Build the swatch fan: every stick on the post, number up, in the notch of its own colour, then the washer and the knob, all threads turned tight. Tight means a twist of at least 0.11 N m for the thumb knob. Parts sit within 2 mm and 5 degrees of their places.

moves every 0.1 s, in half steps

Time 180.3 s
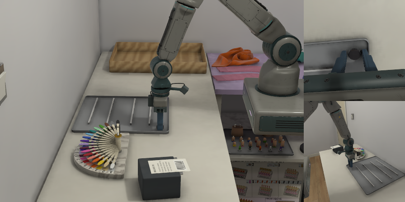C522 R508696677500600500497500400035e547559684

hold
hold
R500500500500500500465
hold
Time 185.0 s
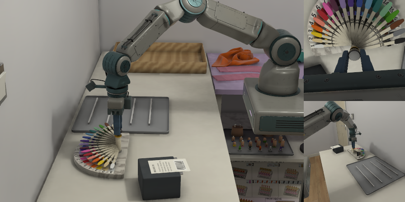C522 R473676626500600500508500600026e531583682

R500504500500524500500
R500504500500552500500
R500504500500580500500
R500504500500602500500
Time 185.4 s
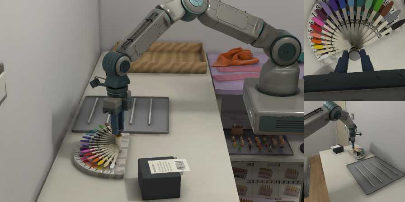C522 R473676626500600500551500586026e532582680

R500504500500614500500
R500504500500616500500
R500504500500616500500
R500504500500616500500
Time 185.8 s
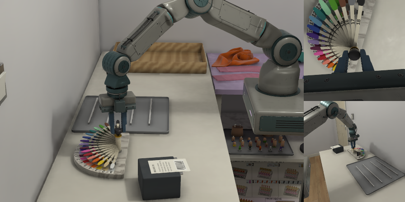C522 R473676626500600500598500518026e535579675

R500502500500618500500
R500502500500618500500
R500502500502616501500
R500502500500614500500
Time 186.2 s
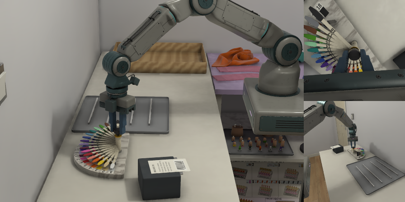C522 R473676626500600500577500436026e538576668

R500502500499616502500
R500502500502616501500
R499502502500614500500
R499502502500614500500
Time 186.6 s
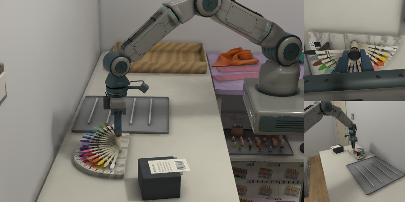C522 R473676626500600500502500400026e541575662

R499502502502616501500
R499502502502616501500e512500475
R499502502500614500500
R499500502500614500500
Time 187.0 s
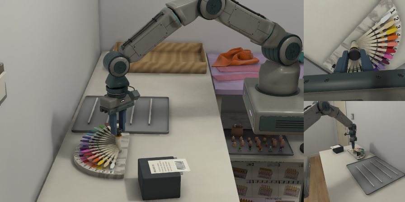C522 R473676626501600500425500434026e544575656

R499500502502616501500
R499500502502616501500
R499500502501614503500
R499500502501610503500
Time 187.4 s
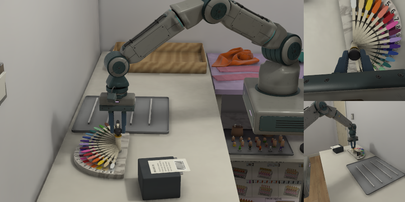C522 R473676626500600500401500514026e547576650

R499500502500590500500
R499500502500566500500
R499500502502536501500
hold
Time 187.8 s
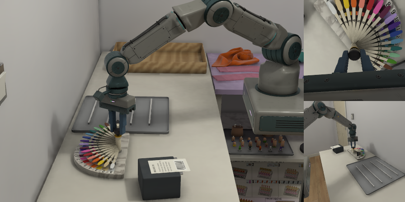C522 R473676626500600500415500552026e549577646

hold
R499500502500500500510
R499500502500500500508
hold
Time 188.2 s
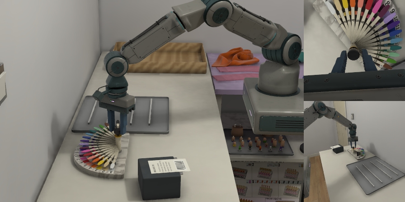C522 R473676626500600500415500553034e548577646

hold
R503500499500496500500
R502500501500476500500
R501500498500450500500
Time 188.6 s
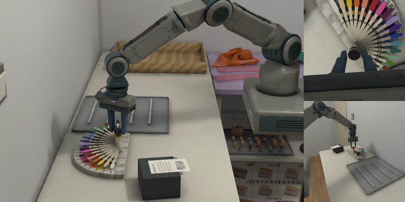C522 R473676626500600500409500541034e548577646

R498498499500420500500
R501498498500396500500
R499498502500388500500
R499500502500386500500
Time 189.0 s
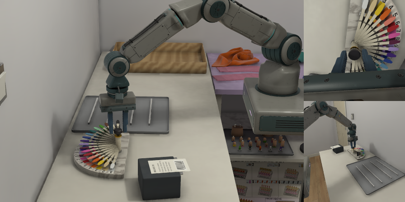C522 R473676626500600500406500467034e546576651

R500500500500386500500
R502500501501386498500
R500500500501384498500
R500500500500384500500
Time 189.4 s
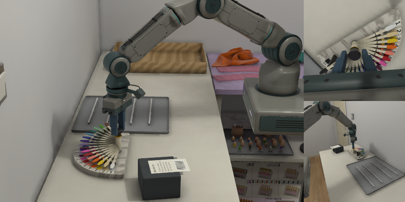C522 R473676626500600501464500407034e543575658

R500500500498386499500
R500498500501386498500
R499500502501386498500
R500500500500386500500
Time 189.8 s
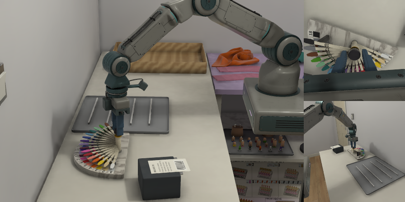C522 R473676626500600500547500412034e540575664

R502500501500386500500
R502500501500384500500
R500502500501384498500
R500500500500386500500
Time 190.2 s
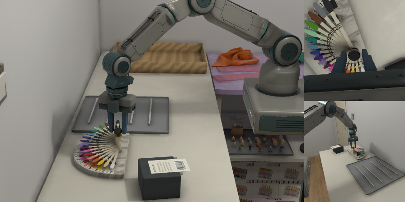C522 R473676626500600500598500479034e537577670

R500500500500386500500
R500500500500386500500
R500500500500386500500
R500500500500386500500
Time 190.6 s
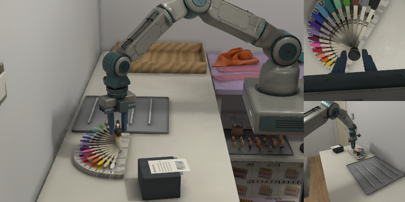C522 R473676626500600500580500561034e534579676

R500498500500384500500
R500500500500388500500
R500500500500410500500
R500500500500436500466
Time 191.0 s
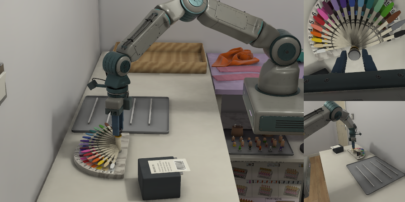C522 R473676626500600500518500598034e532582681

R500500500500466500500
R500500500500488500500
hold
R502500501500504500500
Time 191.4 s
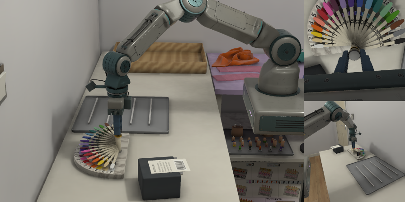C522 R473676626500600500508500600026e532583682

R502500501500524500500e499502502
R502500501500550500500
R502500501498580499500
R500500500500604500500
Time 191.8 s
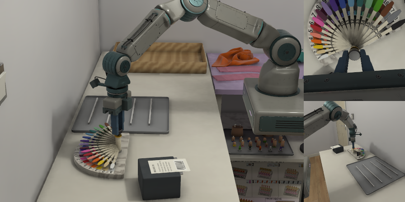C522 R473676626500600500551500586026e532582681

R500500500500614500500
R500500500500616500500
R500500500500616500500
R500500500500614500500
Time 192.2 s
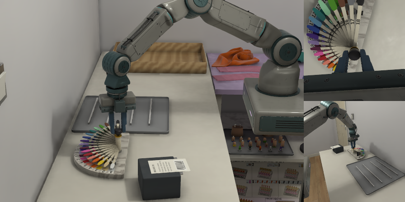C522 R473676626500600500599500517026e535579675

R500500500500614500500
R500500500500616500500
R500500500500616500500
R500500500502614501500
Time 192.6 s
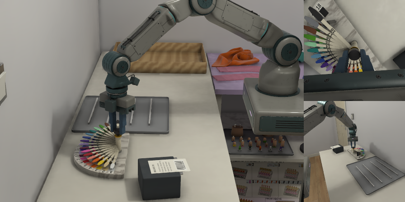C522 R473676626500600500577500436026e538577669

R500500500502614501500
R502500501499614502500
R502500501499614502500
R501500503500616500500
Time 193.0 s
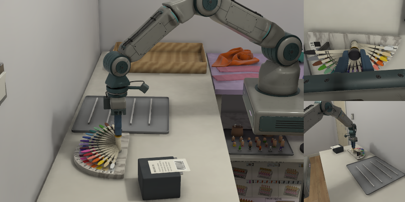C522 R473676626500600500502500400026e541575663

R500500500500616500500
R500500500500614500500
R500500500500614500500
R500500500500614500500
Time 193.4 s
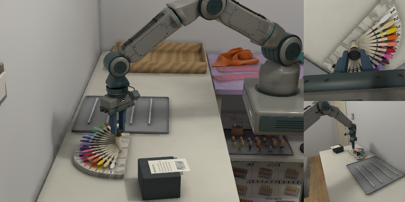C522 R473676626500600500425500434026e544575656

R502500501500614500500
R502500501500616500500
R501500503500616500500
R501500503500610500500
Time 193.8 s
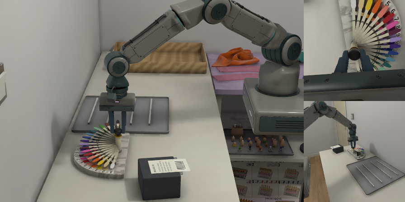C522 R473676626500600500401500514026e547576649

R499500502500590500500
R500500500502566501500
R502500501502536501500
hold
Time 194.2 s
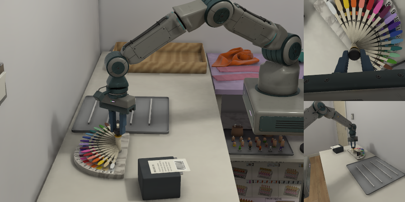C522 R473676626500600500415500553026e549577645

hold
R499500502500498500510
R499500502500500500508
hold
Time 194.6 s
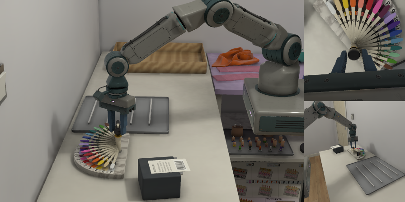C522 R473676626500600500415500553034e549578646

hold
R502500501500494500500
R502500501500474500500
R500498500500450500500
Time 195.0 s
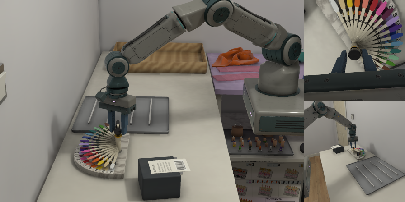C522 R474677626500600500409500541034e549577646

R498498499500422500500
R500500500500398500500
R500500500500388500500
R500500500501386498500
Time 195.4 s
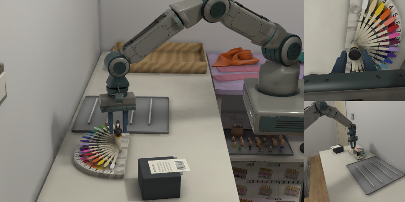C522 R473676626500600500406500467034e547576651

R500500500501384498500
R500500500500384500500
R501500503500386500500
R499498502500386500500
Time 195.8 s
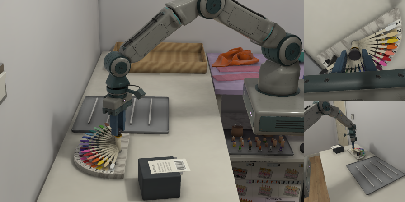C522 R474677626500600500464500407034e544575657

R500500500501386498500
R500500500501386498500
R500500500500384500500
R500500500500384500500
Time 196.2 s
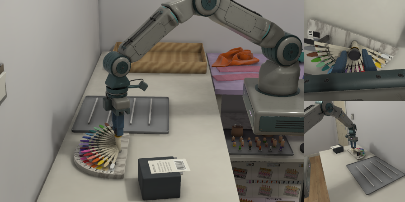C522 R473676626500600500548501412034e540575664

R500500500501386498500
R500500500501386498500
R502500501500386500500
R502500501500386500500e483510536
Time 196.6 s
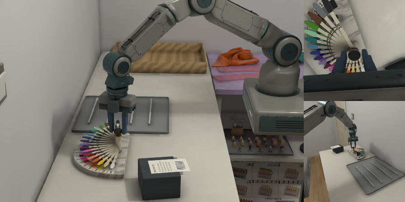C522 R474676626500600500598500479034e538577670

R500500500500386500500
R497500501500386500500
R500500500501384498500
R501500498501384498500
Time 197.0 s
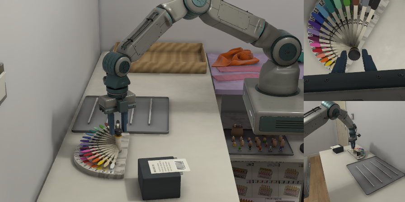C522 R473676626500600501579500561034e534580677

R500500500500386500500
R502500501500390500500
R502500501500410500500
R500500500498434499466
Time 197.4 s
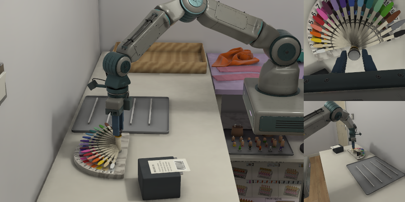C522 R474676626500600500518500598032e532583682

R500500500498464499500
hold
hold
R500500500500504500500
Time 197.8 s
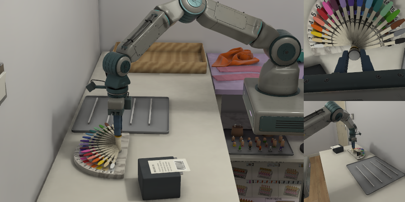C522 R474676626500600500508500600026e531583683

R500500500500524500500
R500500500500550500500
R500500500500580500500
R500500500500604500500
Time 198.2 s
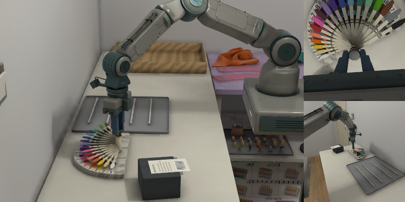C522 R474676626500600500551500586026e532582680

R499500502500614500500
R499500502500614500500
R499500502502614501500
R499500502502614501500
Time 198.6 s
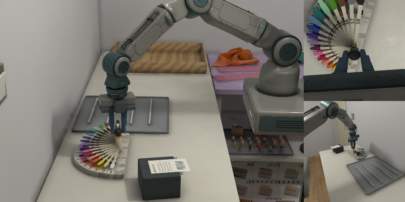C522 R473677626500600500599500517026e535579675

R499500502500616500500
R501500503500616500500
R501500503502614501500
R501500503502614501500
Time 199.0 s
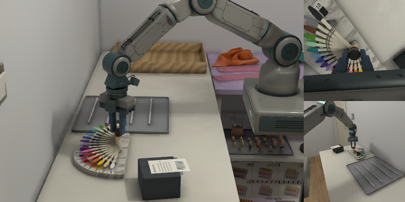C522 R473677626500600500577500436026e538576668

R501500503500614500500
R501500503500616500500
R502500501502616501500
R502500501502614501500e512498475
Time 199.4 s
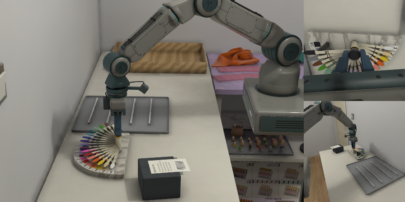C522 R473677626500600500501500400026e541575662

R502500501500614500500
R502500501500614500500
R502500501500614500500
R502500501500616500500
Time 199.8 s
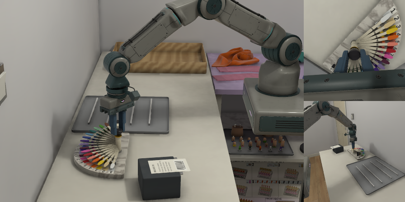C522 R473677626500600500425500434026e544575656

R502500501500616500500
R502500501500614500500
R502498501500614500500
R500498500500610500500
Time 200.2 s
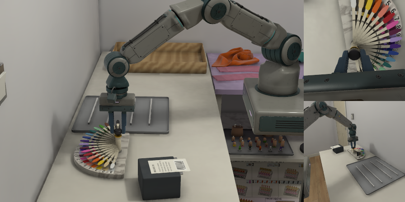C522 R473677626500600500401500514026e547576650

R500498500500590500500
R500498500500566500500
R500498500500536500500
hold
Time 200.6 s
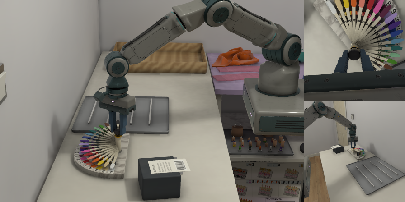C522 R474677626500600500415500552026e549577646

hold
R500498500500500500510
R500498500500500500508
hold
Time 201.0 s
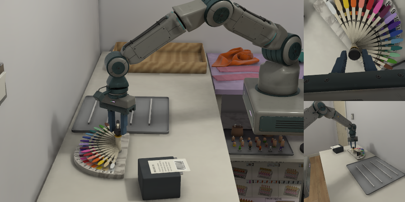C522 R473676626500600500415500552034e549577646

hold
R500502500500496500500
R500500500500476500500
R499500502500450500500
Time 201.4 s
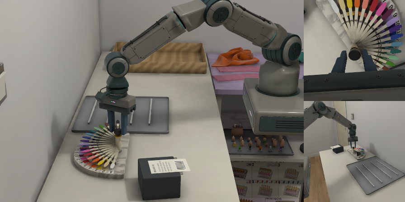C522 R473677626500600500409500541034e548577646

R499500502500420500500
R502500501500398500500
R502500501500388500500
R500500500501386498500
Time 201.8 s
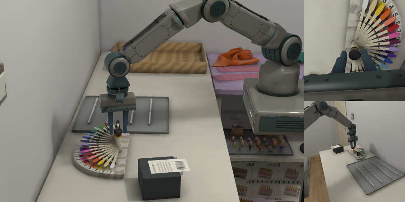C522 R474677626500600500406500467034e546575652

R500500500501384498500
R500500500500384500500
R500498500500386500500
R500498500501386498500
